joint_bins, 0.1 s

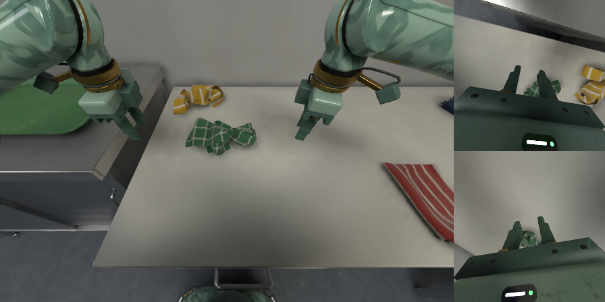R joints 118 45 -83 113 140 -122 42, 507 -186 943, 10 -1 -100, -93 35 -9, 35. L joints 107 48 -69 114 144 -136 26, 507 220 944, 10 1 -99, 99 -1 10, 36. Torso joints 169. Base. Head 0 50. Camera 225 0 1195, 64 0 -77, 0 -100 0

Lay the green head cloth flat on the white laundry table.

127 117 125 120 125 133 137 80 127 121 127 120 127 129 127 83 128 128 128 128 128 128
